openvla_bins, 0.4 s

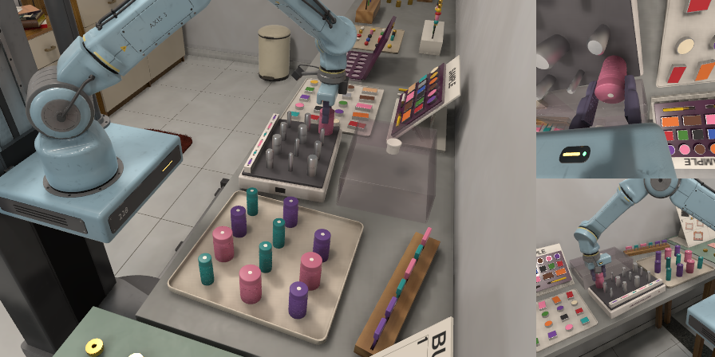R 156 -176 1109, 0 80 61, 27 -58 77, 36. Camera 633, 0 -79 -61

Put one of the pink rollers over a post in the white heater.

128 129 129 128 128 128 165
